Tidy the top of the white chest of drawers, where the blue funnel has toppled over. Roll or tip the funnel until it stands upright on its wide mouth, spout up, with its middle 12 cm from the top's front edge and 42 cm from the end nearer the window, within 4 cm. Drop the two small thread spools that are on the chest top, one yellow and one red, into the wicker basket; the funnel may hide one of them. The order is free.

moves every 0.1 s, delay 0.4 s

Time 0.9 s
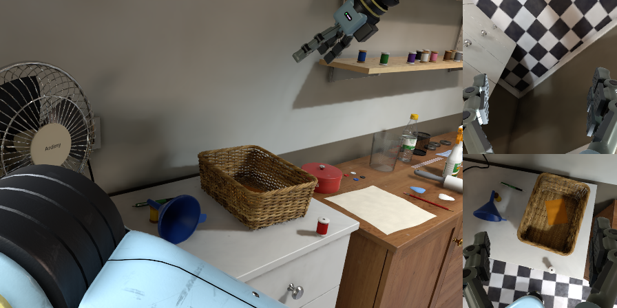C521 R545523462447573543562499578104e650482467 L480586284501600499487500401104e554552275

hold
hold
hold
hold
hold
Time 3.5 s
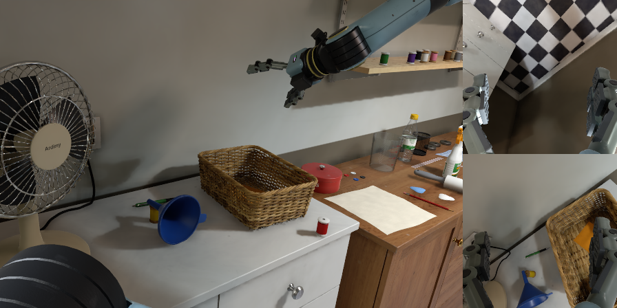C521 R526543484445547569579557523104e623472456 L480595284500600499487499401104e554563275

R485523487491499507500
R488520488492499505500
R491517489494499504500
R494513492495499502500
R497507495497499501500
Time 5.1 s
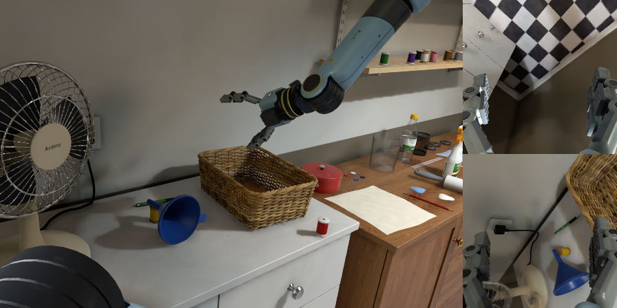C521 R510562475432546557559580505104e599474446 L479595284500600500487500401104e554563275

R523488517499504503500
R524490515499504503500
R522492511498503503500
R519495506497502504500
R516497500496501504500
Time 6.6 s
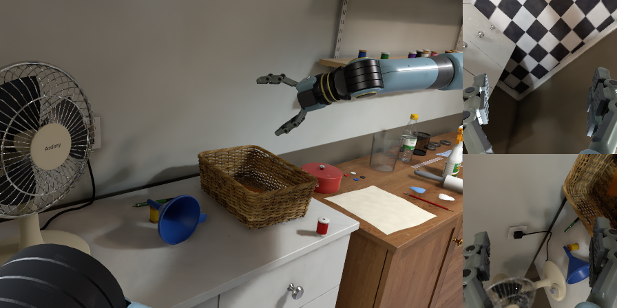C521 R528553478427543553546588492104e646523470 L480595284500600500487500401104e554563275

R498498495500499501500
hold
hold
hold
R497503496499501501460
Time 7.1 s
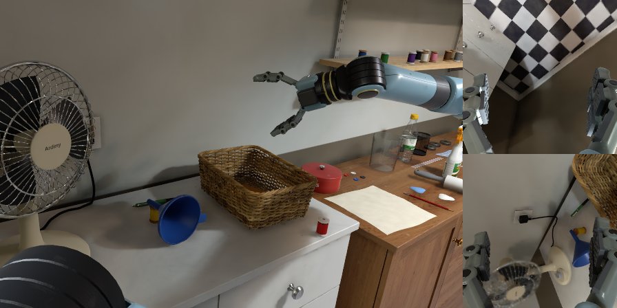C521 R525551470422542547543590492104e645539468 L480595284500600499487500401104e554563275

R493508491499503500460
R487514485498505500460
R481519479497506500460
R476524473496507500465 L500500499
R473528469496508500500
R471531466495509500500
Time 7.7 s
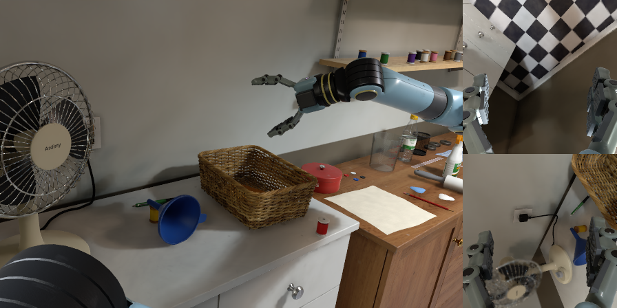C521 R524553468423542547543590491093e641551464 L480595284500600499487499401104e554563275

R470532464495510500500
R470532463495510499500
R470533463495510499500
R471531464495509500500
R473530467495509500500
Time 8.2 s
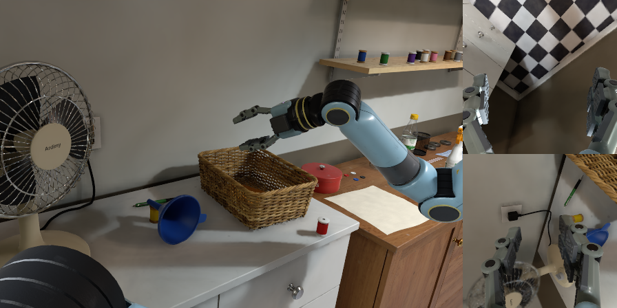C521 R512565454429546553542588479045e617586429 L480595284500600499487499401104e554563275

R478525473496507500500
R483519479497505500500
R491510489498503500500
R497503496
hold
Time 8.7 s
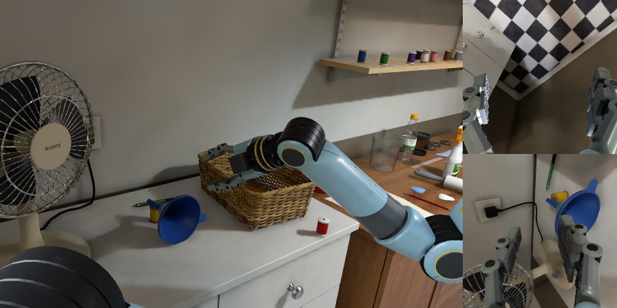C521 R497581436439553559539585464045e600592393 L480595284500600499487499401104e554563275

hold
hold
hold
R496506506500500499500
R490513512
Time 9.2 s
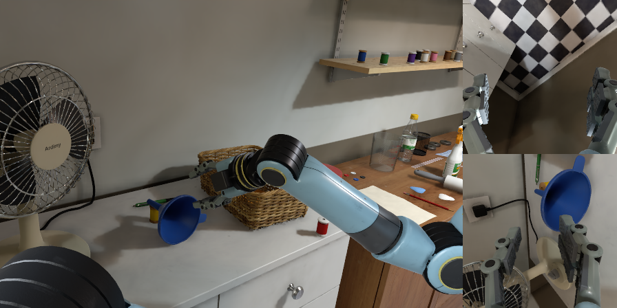C521 R492587430442554561537584460045e597590386 L480595284500600499487500401104e554563275

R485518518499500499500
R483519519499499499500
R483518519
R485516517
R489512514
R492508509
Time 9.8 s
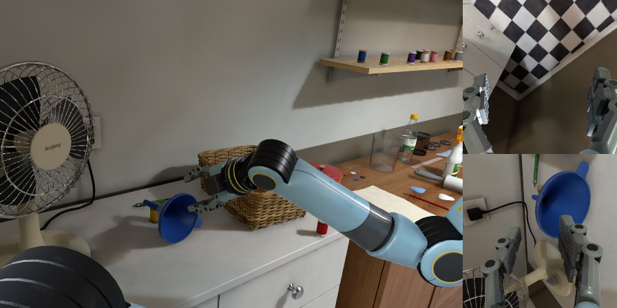C521 R488591434443555561538583460045e595589390 L480595284500600500487500401104e554563275

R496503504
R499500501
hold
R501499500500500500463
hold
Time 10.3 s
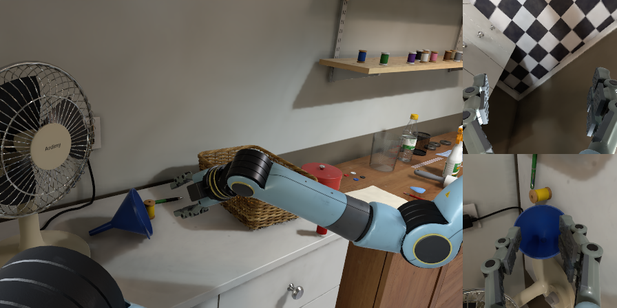C521 R481599442443556560539583460045e591585396 L480595284500600500487500401104e554563275

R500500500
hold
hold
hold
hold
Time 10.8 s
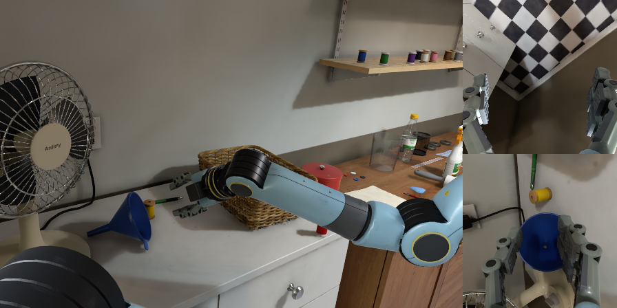C521 R481599442443556560539583460038e590585396 L480595284500600500487500401104e554563275

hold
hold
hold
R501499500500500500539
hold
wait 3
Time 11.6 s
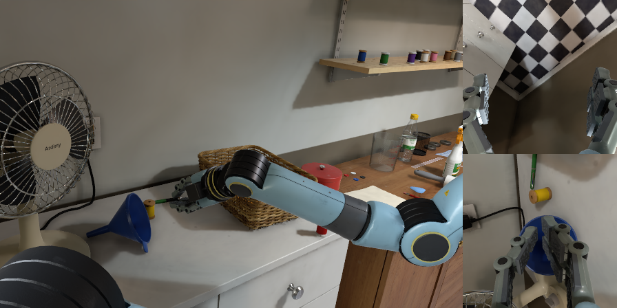C521 R480599442443556560539583460006e590585396 L480595284500600500487500401104e554563275

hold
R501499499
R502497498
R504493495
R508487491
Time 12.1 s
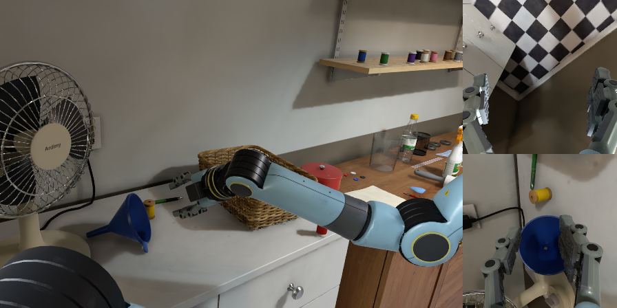C521 R481599442443556560539583460045e590585396 L480595284500600500487500401104e554563275

R512482487
R514479485
R513478485
R512480487
R509486491
R505493495
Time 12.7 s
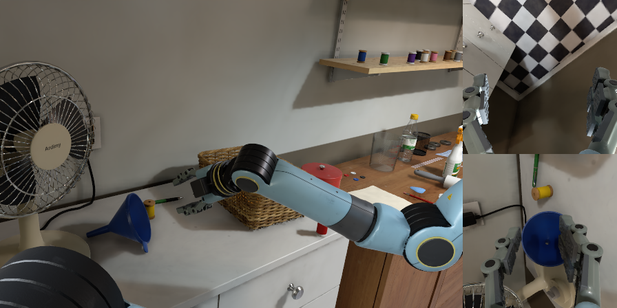C521 R484595439443556560539583460045e592586394 L480595284500600499487500401104e554563275

hold
hold
hold
R497499500501497498500
R494500499503494496500
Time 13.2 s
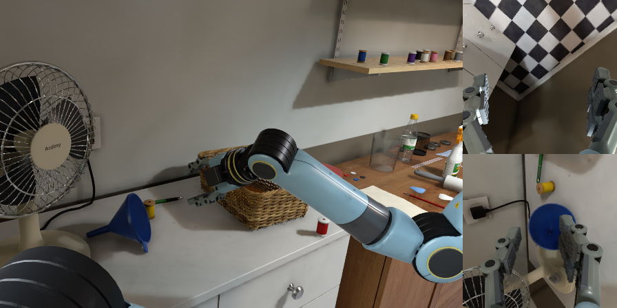C521 R489586433443556560539583460045e594588390 L480595284500600500487500401104e554563275

R492500499504490494500
R491501497505488493500
R489500497506486492500
R488501497507485491500
R487500497507484491500
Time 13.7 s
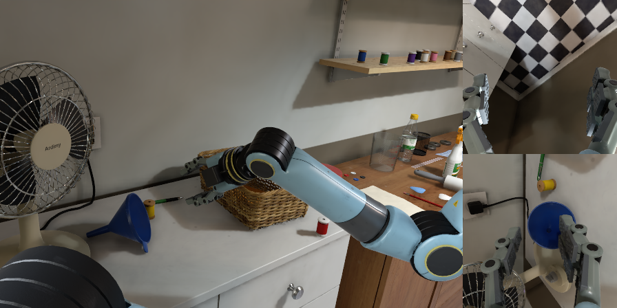C521 R487587433442557558544582464045e593587390 L480595284500600500487500401104e554563275

R488501497507484491500
R488501497506484491500
R488501497506485491500
R488500497507485491500
R489501497507484491500
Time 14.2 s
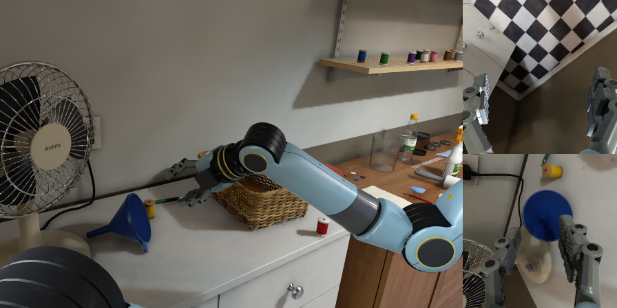C521 R481587432437559549563577488045e590585393 L480595284500600500487500401104e554563275

R489500498506484491500
R489501498506485491500
R488501497507485491500
R488501496507485491500
R489500497506485492500
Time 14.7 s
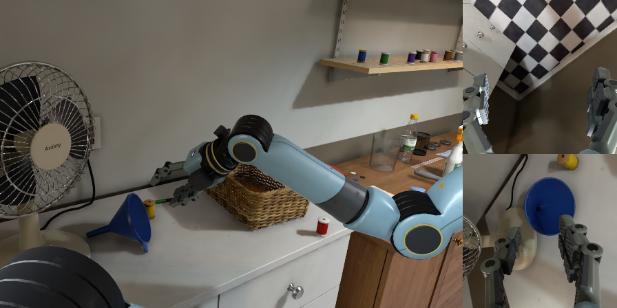C521 R475588430434564539574565516045e586581396 L480595284500600500487500401104e554563275

R490500498505486493500
R492501499505489494500
R494500499504492495500
R497500498502495497500
hold
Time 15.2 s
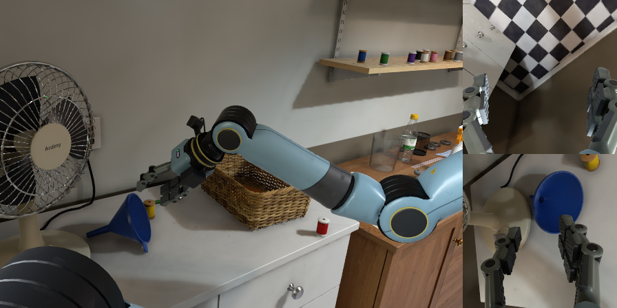C521 R468589428436570530575550543045e581575399 L479595284500600500487500401104e554563275

hold
hold
hold
hold
R495506502500501500495
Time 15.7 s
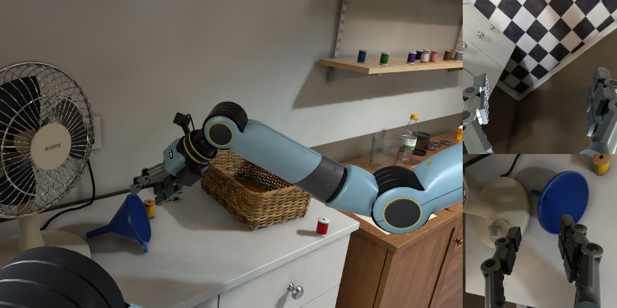C521 R466589428437573526573544553045e578572400 L480595284500600500487500401104e554563275

R489513505
R484519506500502500500
R482521507
R482520507500501500500
R485518507
R489514506
R492510504
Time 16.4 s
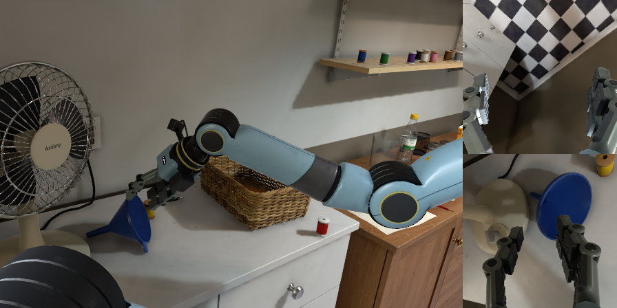C521 R462594430438573528574543552040e575569400 L480595284500600499487500401104e554563275

hold
R499500500
hold
hold
hold
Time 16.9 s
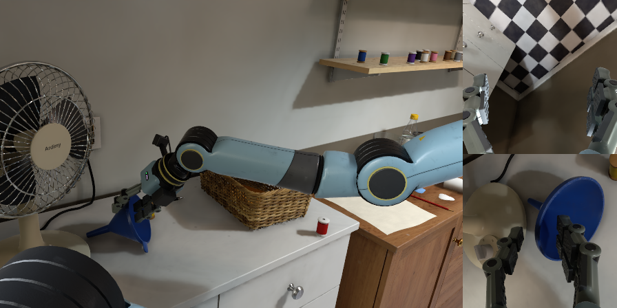C521 R455603433438573528574543551040e569559401 L479595284500600499487500401104e554563275

R501500500500500500473
hold
hold
R500499500
hold
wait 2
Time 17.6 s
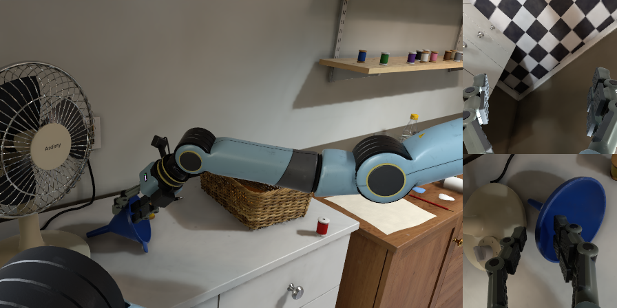C521 R454603433438573528574543551027e568559401 L480595284500600500487500401104e554563275

R501499500500500500495
hold
hold
R500500500500500500497
hold
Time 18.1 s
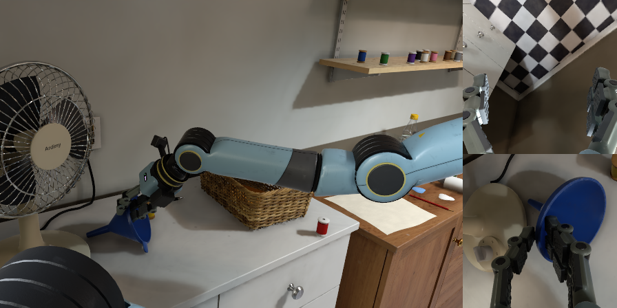C521 R454603433438573528574543551013e568558401 L480595284500600500487500401104e554563275

hold
R503498501498501503500
R506496501496502507500
R510495503494504510500
R511494503493506512500
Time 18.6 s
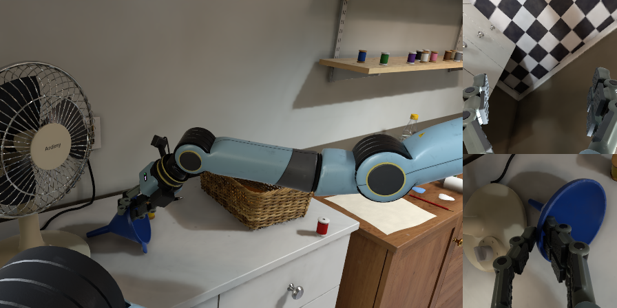C521 R454603433438573528574543551008e568558401 L480595284500600500487500401104e554563275

R512494503493508513500
R513495503493510514500
R514496503493510515500
R514496502494511515500
R514497501494511515500
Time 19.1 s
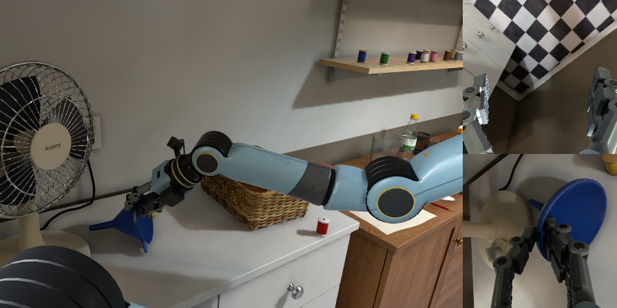C521 R458601434429566526570558542008e575568402 L480595284500600500487500401104e554563275

R514498500495511515500
R515498499495510515500
R516498498495510516500
R517499498496510516500
R517501497497510516500
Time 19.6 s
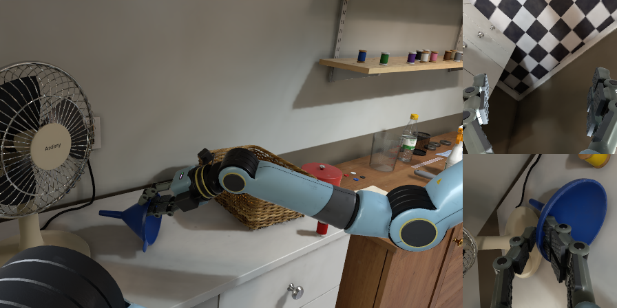C521 R465599435420550533558579521008e588581402 L480595284501600500487500401104e554563275

R516501495498509517500
R516501494498508517500
R516503493499508517500
R516504492500508517500
R515506491502509517500
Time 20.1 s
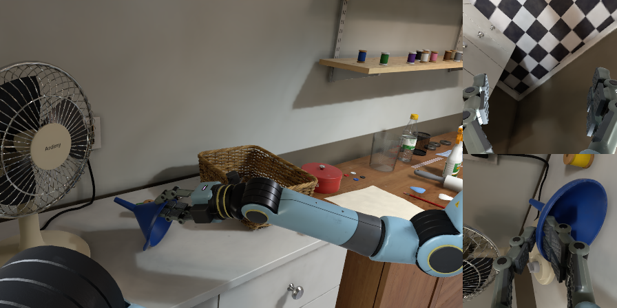C521 R473599434416530545536593505008e599590397 L480595284500600500487500401104e554563275

R514506489503509516500
R513507487503508514500
R513507487503508510515
R512508487501507504500
R512510488497506499527
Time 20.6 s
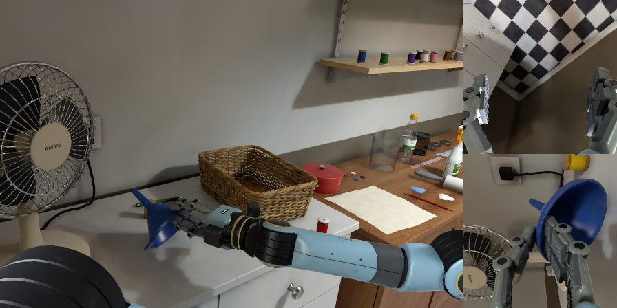C521 R481601431418504557507600502008e607595389 L480595284500600500487500401104e554563275

R511512490492504493500
R509513492489503488538
R505512495487501486500
R503511498486500486538
R501510500486500486500
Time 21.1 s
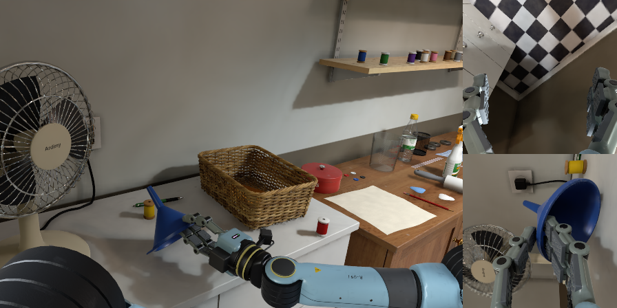C521 R488604424425494566496600504010e609596380 L480595284500600500487500401104e554563275

R499509501487500486523
R499509500487500486500
R501509499487501486500
R504506497487500487500
R507506494488500488500
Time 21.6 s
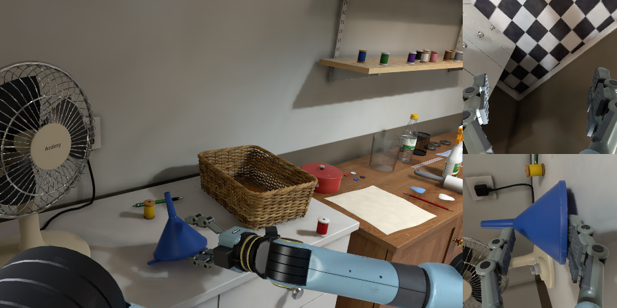C521 R490610423429527565520596482061e611597378 L480595284500600500487500401104e554563275

R508504493491500490500
R507503493493500493500
R504502496496500496500
R502500499
hold
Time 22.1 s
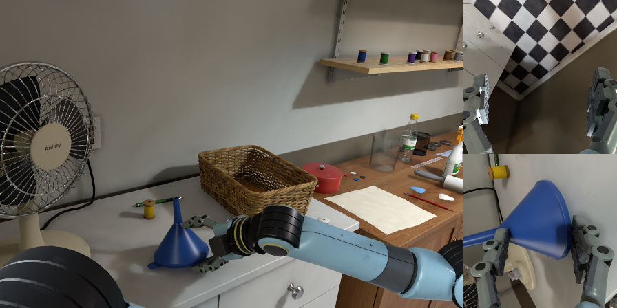C521 R491614421439556556541583462070e606595380 L480595284500600500487500401104e554563275

hold
R506492495
R513484491500500500490
R521479492501500499500
R526479499503500497500
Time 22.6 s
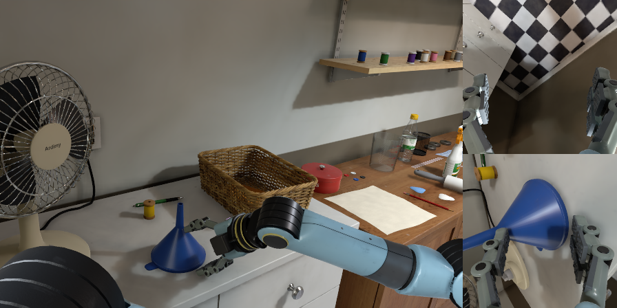C521 R493615420442562553546579459070e605594380 L480595284500600500487500401104e554563275

R532482511505499495500
R536486522507499493500
R539490532508498491500
R541492537509497490500
R542491539510496489500
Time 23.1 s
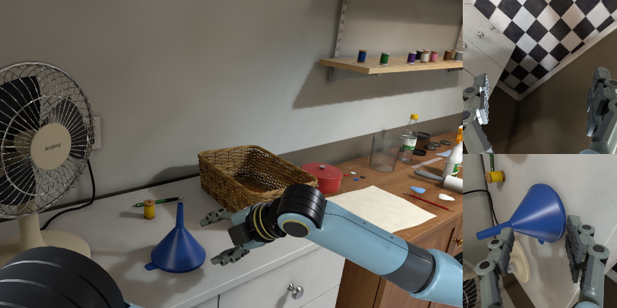C521 R502607418443562554548579461060e609596376 L480595284500600500487500401104e554563275

R543489538510495488500
R543488534510494488500
R543488531511493487500
R541489527511492487500
R539489524510491486500
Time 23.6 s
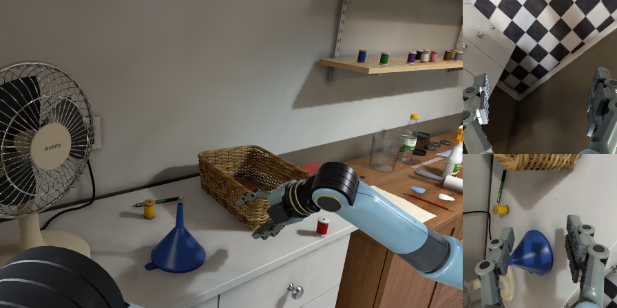C521 R522602435449562560562575476060e621600390 L480595284500600500487500401104e554563275

R536491519510490486500
R533493515509490486500
R531496511509490486500
R529498507508489486500
R526501504508488486500
